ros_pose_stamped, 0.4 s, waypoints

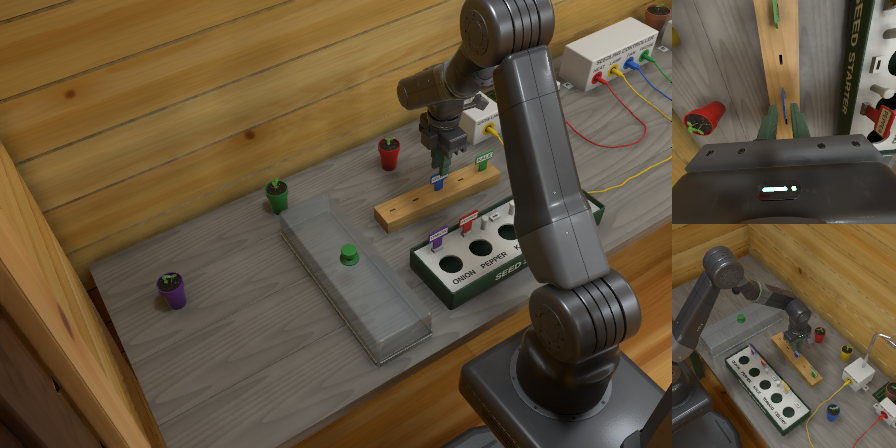R 578 -138 108, 1 0 -100, -100 3 -1, 18. Base. Camera -254 555 1077, 61 -31 -73, -51 -86 -6
pose: {position: {x: 0.5779, y: -0.1382, z: 0.1076}, orientation: {x: -0.696, y: 0.718, z: -0.003, w: 0.001}}
gripper: {position: 0.0183}
base: {forward: 0.0000, left: 0.0000, turn_left: 0.000}

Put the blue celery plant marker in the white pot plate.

pose: {position: {x: 0.5777, y: -0.1391, z: 0.0726}, orientation: {x: -0.696, y: 0.719, z: -0.002, w: 0.000}}
base: {forward: -0.0001, left: -0.0002, turn_left: 0.000}
